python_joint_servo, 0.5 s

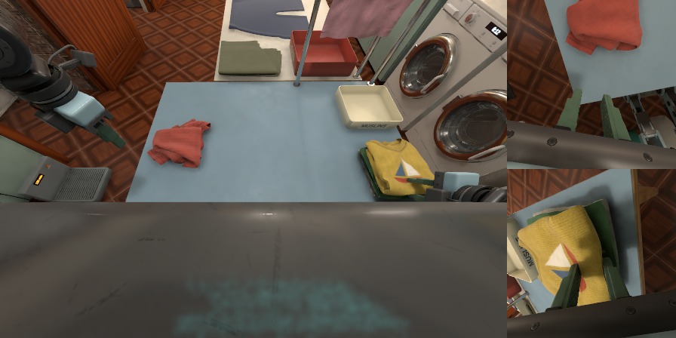R joints 100 110 -107 138 45 -41 137, 334 -453 866, 53 1 -85, -85 0 -53, 32. L joints 133 70 -103 124 98 -90 28, 403 325 1002, 1 0 -100, -43 -90 0, 28. Torso joints 429. Base. Head 0 63. Camera 165 0 1318, 45 0 -89, 0 -100 0
right.servo_j([1.750, 1.916, -1.873, 2.402, 0.784, -0.707, 2.387])
right.gripper.move(0.032)
left.servo_j([2.323, 1.218, -1.793, 2.164, 1.704, -1.573, 0.490])
left.gripper.move(0.028)
torso.move(0.429)
base.move(0.000, 0.000, 0.000)
head.move(-0.001, 1.101)

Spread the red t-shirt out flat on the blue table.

right.servo_j([1.685, 1.935, -1.756, 2.428, 1.015, -0.857, 2.250])
